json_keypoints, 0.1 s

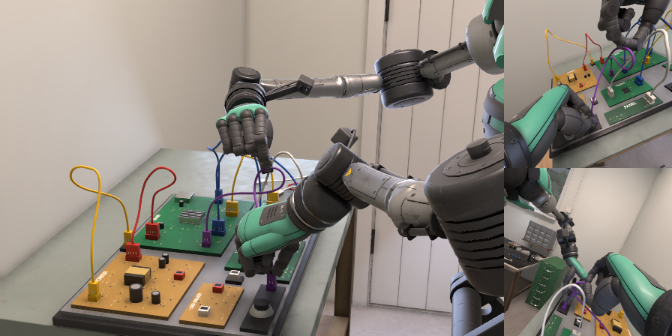R 420 49 171, -35 59 -72, -5 76 65, 0, tips 18 38 106, 19 51 108, 6 44 66, -10 42 59, -21 41 54. L 394 129 62, 4 -38 -93, -100 -2 -3, 0, tips 16 -38 124, 17 -52 126, 7 -43 72, -10 -40 64, -21 -39 58. Base. Camera 183 1012 514, 25 -91 -32, -97 -26 0
{"right": {"points": [462.4, -21.9, 257.4, 420.5, 41.7, 164.2, 419.5, 56.9, 177.2], "thumb": [17.8, 38.4, 106.3], "index": [19.1, 51.4, 108.3], "middle": [6.3, 44.3, 66.3], "ring": [-9.8, 41.9, 59.3], "little": [-21.2, 40.5, 53.7]}, "left": {"points": [389.2, 174.2, 172.8, 383.8, 128.8, 61.4, 403.8, 129.2, 62.1], "thumb": [16.0, -37.7, 124.4], "index": [16.5, -51.6, 125.7], "middle": [6.6, -43.2, 72.3], "ring": [-9.7, -40.2, 64.1], "little": [-21.0, -39.4, 58.2]}, "base": [0.0, 0.0, 0.000]}

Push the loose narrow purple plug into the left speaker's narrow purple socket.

{"right": {"points": [465.1, -21.7, 256.7, 423.0, 41.9, 163.5, 422.0, 57.3, 176.6], "thumb": [17.7, 41.9, 104.4], "index": [19.7, 48.3, 106.3], "middle": [6.3, 44.3, 66.5], "ring": [-9.9, 41.8, 59.2], "little": [-21.5, 40.6, 53.0]}, "left": {"points": [389.6, 174.4, 156.7, 382.1, 130.1, 44.9, 402.6, 130.7, 45.2], "thumb": [19.3, -72.6, 107.6], "index": [23.8, -16.0, 104.8], "middle": [6.6, -43.2, 69.3], "ring": [-9.7, -40.2, 61.1], "little": [-20.1, -39.4, 55.2]}, "base": [0.1, 0.1, 0.000]}
